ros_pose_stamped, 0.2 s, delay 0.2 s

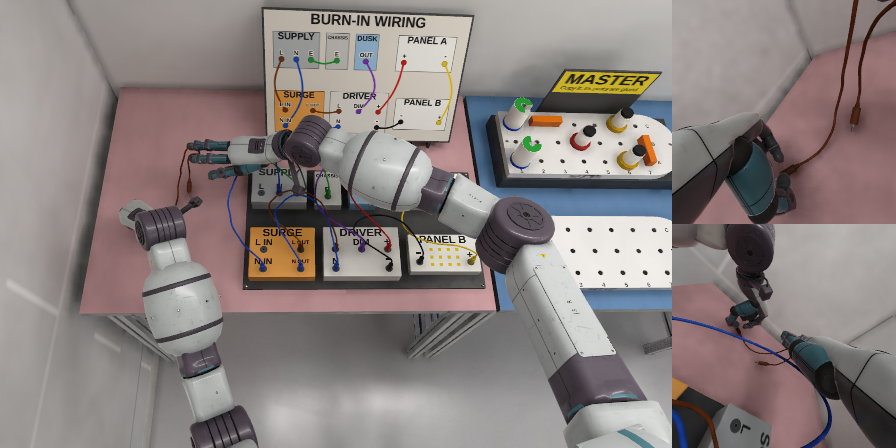R 870 157 118, 30 9 -95, 35 91 20, 35, tips 72 128 91, 37 177 120, 7 189 126. L 801 415 10, -1 1 -100, -77 -63 0, 9, tips 24 -37 133, 26 -80 135, 9 -54 93. Base. Camera 216 198 1201, 38 -18 -91, -28 -96 7
right_pose: {position: {x: 0.8704, y: 0.1573, z: 0.1182}, orientation: {x: 0.193, y: 0.968, z: 0.074, w: 0.141}}
right_gripper: {position: 0.0348}
right_thumb: {thumb_x: 0.0719, thumb_y: 0.1281, thumb_z: 0.0915}
right_index: {index_x: 0.0375, index_y: 0.1773, index_z: 0.1198}
right_middle: {middle_x: 0.0067, middle_y: 0.1893, middle_z: 0.1257}
left_pose: {position: {x: 0.8006, y: 0.4152, z: 0.0105}, orientation: {x: -0.904, y: 0.427, z: 0.006, w: 0.001}}
left_gripper: {position: 0.0093}
left_thumb: {thumb_x: 0.0245, thumb_y: -0.0370, thumb_z: 0.1330}
left_index: {index_x: 0.0260, index_y: -0.0796, index_z: 0.1350}
left_middle: {middle_x: 0.0088, middle_y: -0.0539, middle_z: 0.0926}
base: {forward: 0.0000, left: 0.0000, turn_left: 0.000}

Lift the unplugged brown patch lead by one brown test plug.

right_pose: {position: {x: 0.8703, y: 0.1573, z: 0.1183}, orientation: {x: 0.193, y: 0.968, z: 0.074, w: 0.141}}
right_gripper: {position: 0.0350}
right_thumb: {thumb_x: 0.0720, thumb_y: 0.1281, thumb_z: 0.0915}
right_index: {index_x: 0.0379, index_y: 0.1778, index_z: 0.1193}
right_middle: {middle_x: 0.0057, middle_y: 0.1903, middle_z: 0.1247}
left_pose: {position: {x: 0.8125, y: 0.3995, z: -0.0071}, orientation: {x: -0.904, y: 0.427, z: 0.005, w: 0.003}}
left_thumb: {thumb_x: 0.0246, thumb_y: -0.0371, thumb_z: 0.1330}
left_index: {index_x: 0.0260, index_y: -0.0800, index_z: 0.1353}
left_middle: {middle_x: 0.0088, middle_y: -0.0538, middle_z: 0.0922}
base: {forward: 0.0001, left: -0.0001, turn_left: 0.000}
